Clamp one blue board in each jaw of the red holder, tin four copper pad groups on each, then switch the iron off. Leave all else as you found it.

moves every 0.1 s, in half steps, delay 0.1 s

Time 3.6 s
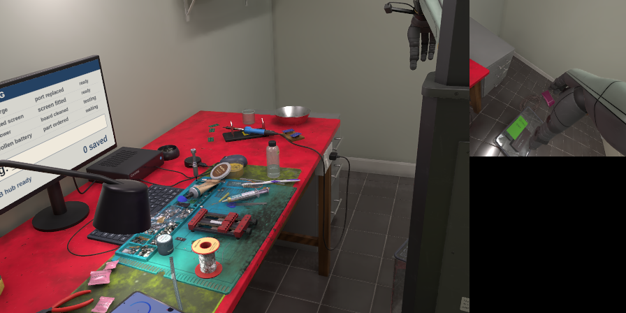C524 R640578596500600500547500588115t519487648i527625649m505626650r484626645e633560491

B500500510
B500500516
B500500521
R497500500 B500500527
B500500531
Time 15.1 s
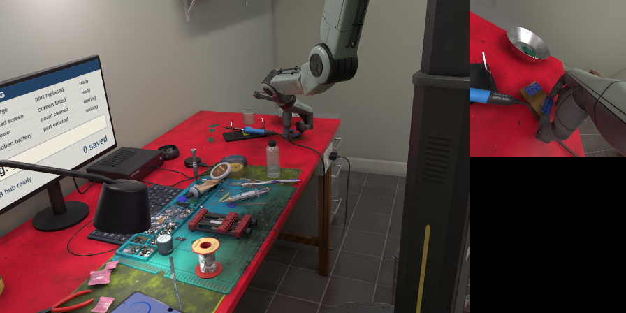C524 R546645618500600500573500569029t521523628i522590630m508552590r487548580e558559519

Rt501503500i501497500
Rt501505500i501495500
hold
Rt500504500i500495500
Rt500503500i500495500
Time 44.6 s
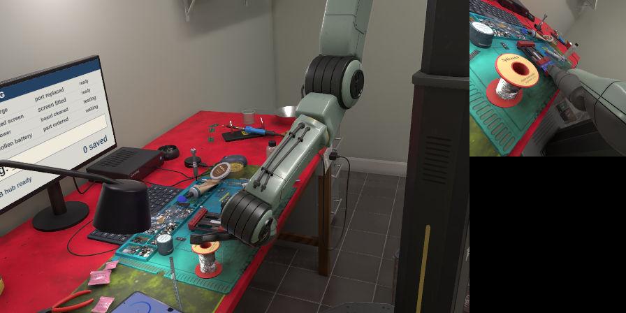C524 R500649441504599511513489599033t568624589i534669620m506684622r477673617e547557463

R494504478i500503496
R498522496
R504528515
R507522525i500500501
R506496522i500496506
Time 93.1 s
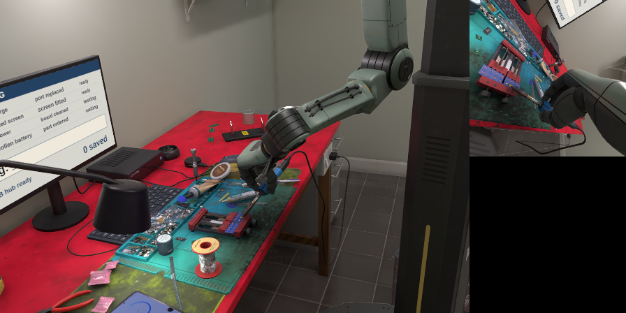C524 R510627491524590536429491570019t519539648i531577650m508575650r488543569e587561505

hold
hold
hold
R498498499
R497494493
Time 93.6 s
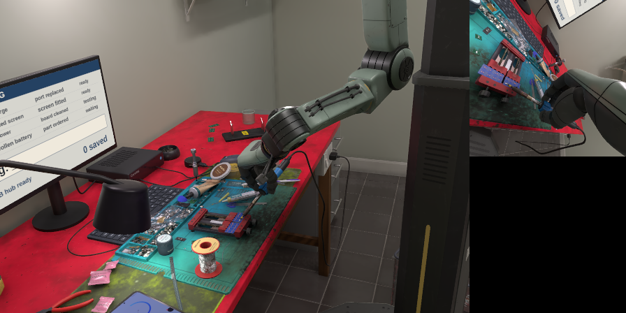C524 R510627491524590536429491570019t519539648i531577650m508575650r488543569e587561505

R495490486
R493498483
R493506485
R496506492
hold
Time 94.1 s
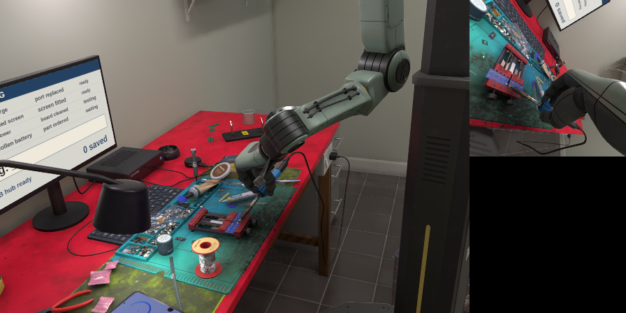C524 R509627488524590536429491570019t519539648i531577650m508575650r488543569e584561503

hold
R500500500
hold
hold
hold
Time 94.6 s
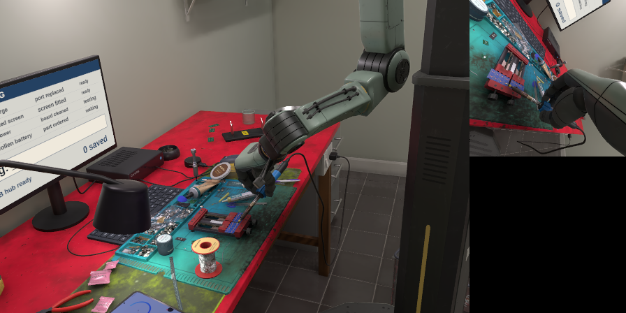C524 R509627487524590536429491570019t519539648i531577650m508575650r488543569e584561503

hold
R500496497
R497492493
R495494489
R495502486
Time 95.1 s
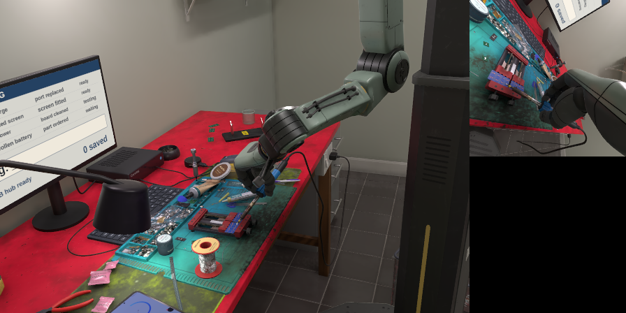C524 R508626487524590536429491570019t519539648i531577650m508575650r488543569e584562503

R497506490
R498504496
hold
hold
hold
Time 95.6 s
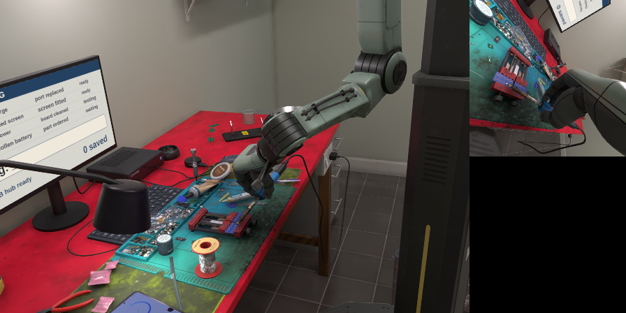C524 R508627485524590536429491570019t519539648i531577650m508575650r488543569e582562502

hold
hold
hold
R500496497
R497492493
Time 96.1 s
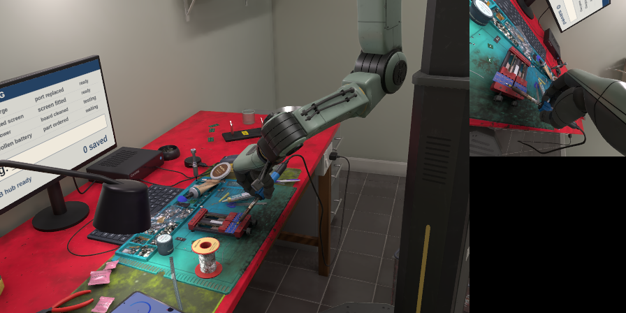C524 R508627485524590536429491570019t519539648i531577650m508575650r488543569e582562502

R495494489
R495502489
R496508492
R498504496
hold
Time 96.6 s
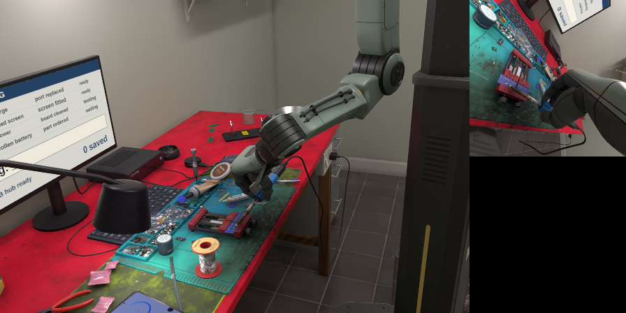C524 R507627483524590536429491570019t519539648i531577650m508575650r488543569e580562501

hold
hold
hold
hold
hold
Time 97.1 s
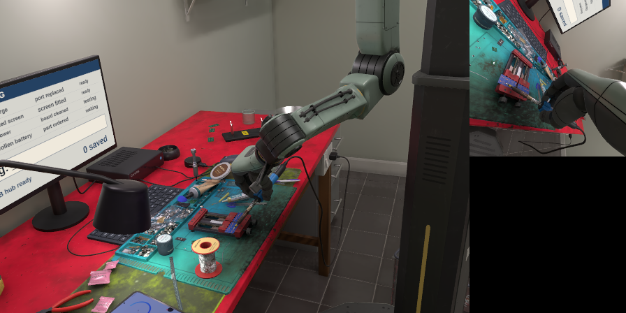C524 R507627483524590536429491570019t519539648i531577650m508575650r488543569e580562501

R500496497
R499492492
R495494489
R494502488
R495506489
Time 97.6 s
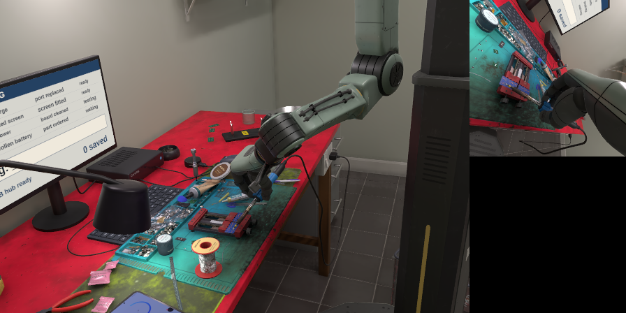C524 R506626481524590536429491570019t519539648i531577650m508575650r488543569e579562500

R498504496
hold
hold
hold
R500500500
